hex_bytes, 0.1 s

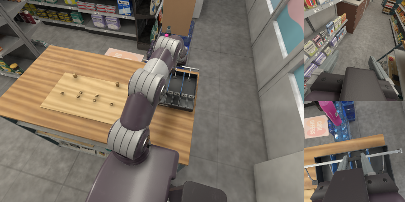R 168 706 722, 12 87 48, 97 0 -24, 40. L -490 531 -366, -87 50 4, 5 0 100, 94. Base. Head -75 58. Camera 1714, 0 85 53, 100 0 0

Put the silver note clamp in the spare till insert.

7DA834849800800800AF9800800800800800800000800800800800800
